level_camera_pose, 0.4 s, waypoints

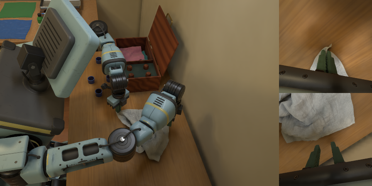R 206 849 593, 9 99 -3, 31 0 95, 30. L -47 929 707, -1 100 0, 67 1 74, 2. Base. Camera 959, 5 74 67, 100 -7 0
R552712398509599497531500595030 L488732427499600500567501574002 B500500500

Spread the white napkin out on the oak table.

R549721416516599498515500599030 L488732427499600500567501574003
